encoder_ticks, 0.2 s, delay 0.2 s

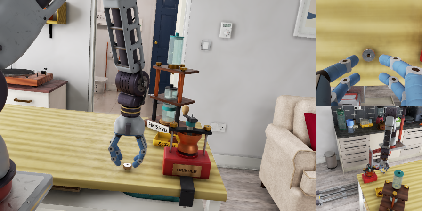R joints 35 38 124 0 18 55, 595 -260 43, 1 -1 -100, 1 -100 1, 35, tips 19 -26 146, 18 25 147, -18 25 147, -18 -25 146. Torso joints 507. Base. Camera -230 -342 454, 96 0 -26, 3 -100 10
2449,2477,3457,2043,2252,2668,35,19,-26,146,18,25,147,-18,25,147,-18,-25,146,507,0,0,2048

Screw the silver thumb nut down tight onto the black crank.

2448,2498,3456,2042,2231,2669,35,19,-26,146,18,25,147,-18,25,146,-18,-25,146,507,0,0,2048
